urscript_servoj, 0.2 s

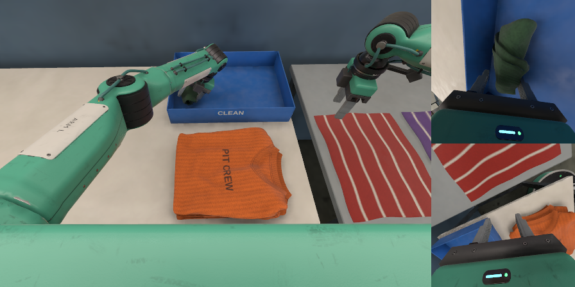R joints 97 65 -101 110 -89 84 -31, 537 -358 218, -1 0 -100, -97 25 1, 55. L joints 72 -5 -91 30 56 -94 39, 752 110 45, 0 52 -85, 1 -85 -52, 63. Torso joints 689. Base. Head 0 57. Camera 126 -3 666, 54 0 -84, 0 -100 0
servoj([1.6875, 1.1288, -1.7683, 1.9188, -1.5511, 1.4671, -0.5381]) # right
rq_move(126) # right
servoj([1.2583, -0.0842, -1.5891, 0.5171, 0.9701, -1.6396, 0.6813]) # left
rq_move(108) # left
set_torso([0.689])
set_base([0.000, 0.000, 0.0000])
set_head([-0.0016, 1.0001])

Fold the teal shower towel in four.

servoj([1.6861, 1.1289, -1.7691, 1.9192, -1.5526, 1.4653, -0.5378]) # right
servoj([1.2819, -0.0898, -1.6314, 0.5344, 1.0222, -1.6506, 0.7016]) # left
set_torso([0.690])
set_base([0.000, 0.000, -0.0001])
